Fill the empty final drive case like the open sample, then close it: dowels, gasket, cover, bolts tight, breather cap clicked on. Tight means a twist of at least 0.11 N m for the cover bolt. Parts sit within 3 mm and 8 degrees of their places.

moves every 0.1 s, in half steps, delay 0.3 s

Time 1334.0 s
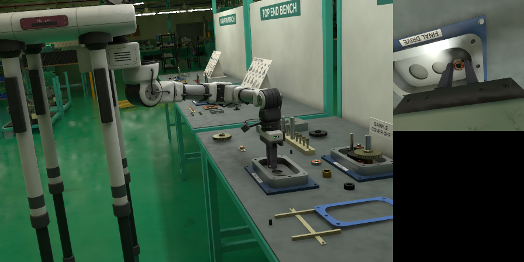C514 R553620585500600500483500599027e518565668

R500504500500500500510
R500504500500500500508
hold
hold
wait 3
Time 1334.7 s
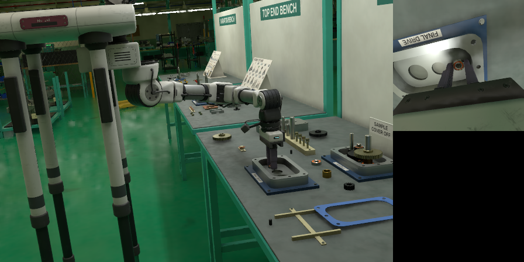C514 R553620585500600500483500599027e518565668

hold
R500478500
R505454502500500500503
R526446506
R550454512500500500507
R575474519
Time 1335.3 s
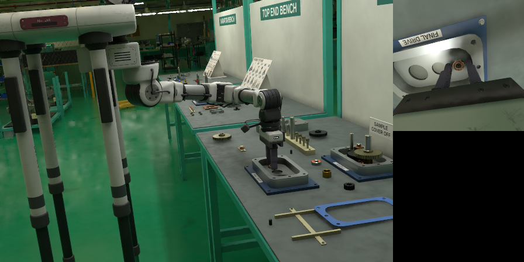C514 R554617585500600501483499599035e519562668

R592494523500500500505e515496479
R599502524
R599504524499500498504
R596504523
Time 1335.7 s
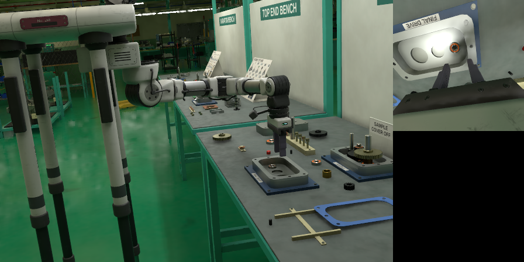C514 R566609589499600500483500599046e521558665

R589508522
R565524516
R536536509
R514526503
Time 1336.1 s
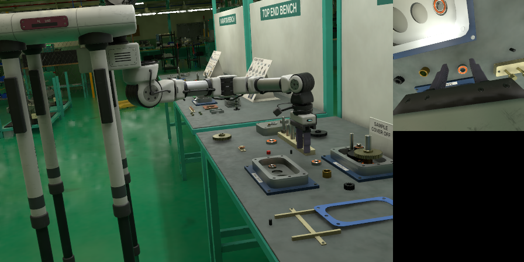C514 R584609593499600500483500599050e524557660

hold
hold
hold
hold
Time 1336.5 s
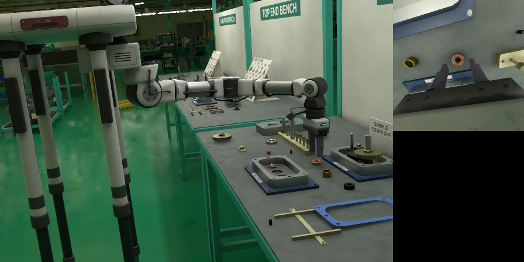C514 R594615596500600500483500599050e526559656

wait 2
R499516498
R499532498
R499538498
R500530500
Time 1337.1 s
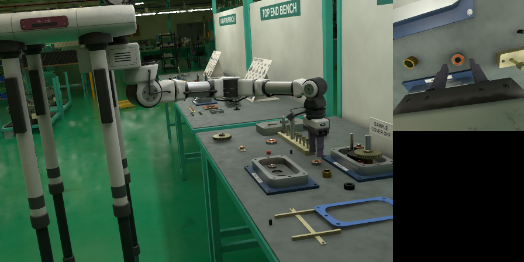C514 R594615596500600500483500599050e526559656

R500518500
hold
hold
R500500500500500500460
